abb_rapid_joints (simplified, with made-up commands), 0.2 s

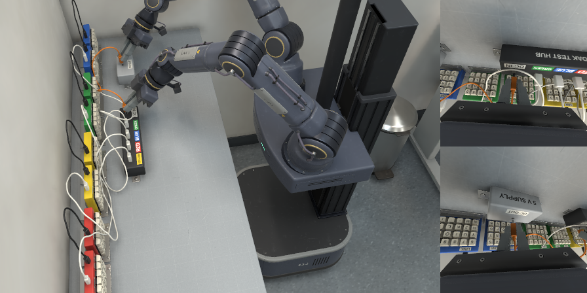R joints 44 30 29 95 6 21 -61, 593 -335 80, 64 30 -71, -42 91 0, 11. L joints -37 54 2 85 -80 41 94, 592 -96 80, 71 0 -71, 0 100 0, 11. Torso joints 442. Base. Camera 493 912 1123, -12 -60 -79, -98 19 0
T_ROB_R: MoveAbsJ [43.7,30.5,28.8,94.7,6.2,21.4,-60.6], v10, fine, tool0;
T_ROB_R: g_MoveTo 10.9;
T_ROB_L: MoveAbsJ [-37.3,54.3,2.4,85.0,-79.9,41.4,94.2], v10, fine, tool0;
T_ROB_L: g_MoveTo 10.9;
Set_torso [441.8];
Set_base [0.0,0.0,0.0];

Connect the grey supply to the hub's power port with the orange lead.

T_ROB_R: MoveAbsJ [44.0,31.4,29.0,94.9,6.1,20.5,-61.1], v40, fine, tool0;
T_ROB_R: g_MoveTo 0.0;
T_ROB_L: MoveAbsJ [-37.4,54.9,1.9,85.3,-80.8,40.8,95.5], v40, fine, tool0;
T_ROB_L: g_MoveTo 0.0;
